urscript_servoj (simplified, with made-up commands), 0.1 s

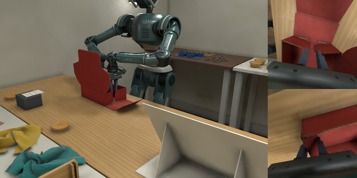R joints 59 38 -90 107 44 -71 77, 443 -114 48, 32 7 -95, 0 100 8, 27. L joints 58 28 -72 89 63 -92 -34, 473 118 85, -1 0 -100, 100 0 -1, 27. Torso joints 463. Base. Camera 1384 1257 586, -65 -68 -32, -72 69 -1
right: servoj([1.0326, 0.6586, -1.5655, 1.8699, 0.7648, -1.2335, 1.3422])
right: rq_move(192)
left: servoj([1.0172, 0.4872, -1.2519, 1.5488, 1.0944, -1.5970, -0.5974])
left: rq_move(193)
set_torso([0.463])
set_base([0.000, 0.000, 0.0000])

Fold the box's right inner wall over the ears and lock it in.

right: servoj([1.0280, 0.6332, -1.5831, 1.8309, 0.7542, -1.2524, 1.3340])
right: rq_move(236)
left: servoj([1.0044, 0.4843, -1.2614, 1.5204, 1.0880, -1.5809, -0.6114])
left: rq_move(185)
set_torso([0.462])
set_base([0.000, 0.000, 0.0002])
